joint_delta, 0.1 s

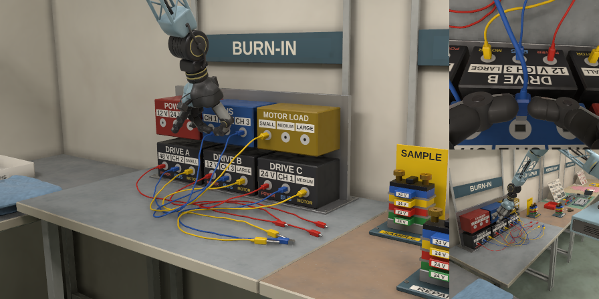R joints 7 56 10 91 -4 12 -99, 885 34 1042, 36 12 -92, -19 98 5, 8, tips 0 -18 157, 30 124 158, 0 14 159, -30 105 172. Torso joints 772. Camera -127 -1266 1330, 62 76 -20, 77 -63 -3

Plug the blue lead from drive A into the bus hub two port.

R496505498483497515499492t500517489i500500500m500474483r500506496
